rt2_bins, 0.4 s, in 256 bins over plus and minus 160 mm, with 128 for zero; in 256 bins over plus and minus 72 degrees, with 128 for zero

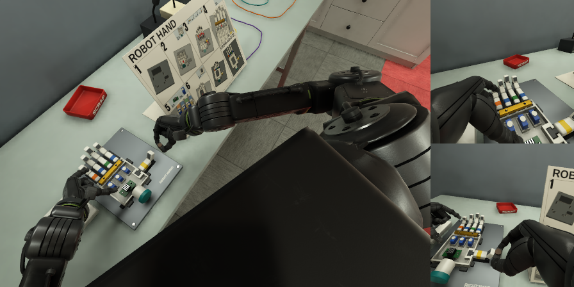R 393 -75 124, -6 54 -84, 99 11 0, 10, tips 13 24 104, 13 55 105, 5 38 53, -9 36 47, -18 35 43. L 422 106 75, 23 -53 -82, -93 -36 -3, 60, tips 13 7 103, 13 -93 102, 5 -37 61, -9 -34 54, -19 -34 48. Base. Camera 104 -39 619, 37 -27 -89, -59 -81 0

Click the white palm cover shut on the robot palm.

0 128 129 128 128 128 128 255 128 128 128 128 128 128 128 128 128 128 128 128 128 128 128 123 197 123 127 129 128 90 128 127 129 128 130 128 128 128 128 128 128 128 128 128 129 128 128 128
